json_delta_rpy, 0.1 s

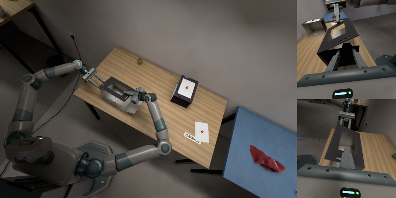R 638 -212 199, 20 80 -57, 97 -24 0, 0. L 661 3 134, -22 -87 -44, -97 25 0, 50. Base. Camera 146 -432 1214, 44 3 -90, 29 -95 11

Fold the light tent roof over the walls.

{"right": {"position": {"x": 0.0, "y": -0.3, "z": 0.3}}, "left": {"position": {"x": -0.1, "y": -0.8, "z": -1.2}}}
